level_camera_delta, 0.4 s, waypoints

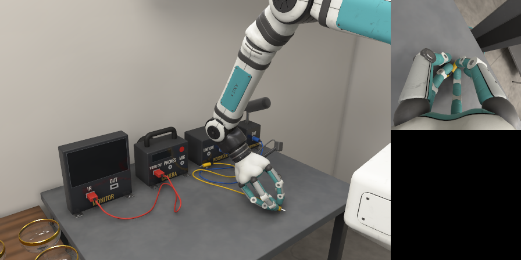R 219 549 822, 58 75 -31, -66 21 -73, 30, tips 0 -28 146, 12 -4 146, 15 21 147, -5 13 148, -12 -7 148. Base. Camera 573, 0 38 92, 100 -1 0

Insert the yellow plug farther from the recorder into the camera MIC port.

R500494501500497501496t500500500i500500500m501500500r497487495l506511494 B500500500
